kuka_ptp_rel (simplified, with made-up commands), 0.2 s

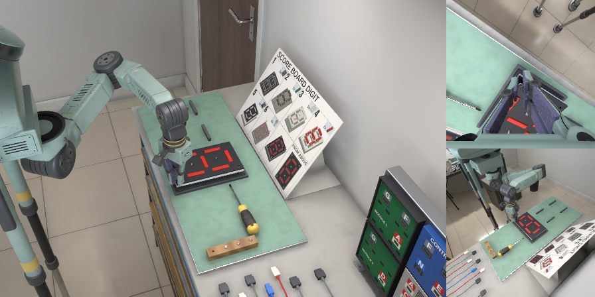R joints -54 98 73 131 73 97 68, 563 -75 66, 0 0 -100, -54 84 0, 8. Torso joints 619. Base. Camera 333 -1082 1115, 26 69 -67, 94 -34 0

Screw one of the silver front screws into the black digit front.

PTP_REL {A1 -0.39, A2 0.00, A3 -0.07, A4 0.19, A5 -0.17, A6 0.13, A7 26.03}
GRIP(0.1)
